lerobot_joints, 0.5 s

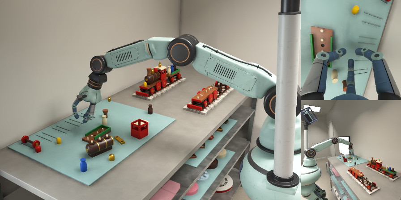R joints -12 57 48 11 49 25, 725 193 79, 29 23 -93, 91 -35 20, 27, tips 0 -22 147, 19 11 147, -19 11 147. Torso joints 286. Base. Camera -187 1078 683, 50 -78 -39, -84 -54 1
{"j1.pos": -11.6, "j2.pos": 56.6, "j3.pos": 48.0, "j4.pos": 10.9, "j5.pos": 49.3, "j6.pos": 24.6, "grip.pos": 19, "thumb_x.pos": 0.0, "thumb_y.pos": -22.0, "thumb_z.pos": 146.7, "index_x.pos": 18.6, "index_y.pos": 10.9, "index_z.pos": 146.7, "middle_x.pos": -18.6, "middle_y.pos": 11.0, "middle_z.pos": 146.6, "t1.pos": 286.2, "forward.pos": 0.0, "left.pos": 0.0, "turn_left.pos": 0.0}

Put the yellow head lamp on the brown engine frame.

{"j1.pos": -12.8, "j2.pos": 60.0, "j3.pos": 43.5, "j4.pos": 11.9, "j5.pos": 47.5, "j6.pos": 28.2, "grip.pos": 20, "thumb_x.pos": 0.0, "thumb_y.pos": -21.7, "thumb_z.pos": 147.0, "index_x.pos": 18.9, "index_y.pos": 11.1, "index_z.pos": 146.8, "middle_x.pos": -19.0, "middle_y.pos": 11.0, "middle_z.pos": 147.1, "t1.pos": 286.2, "forward.pos": 0.0, "left.pos": 0.2, "turn_left.pos": 0.0}
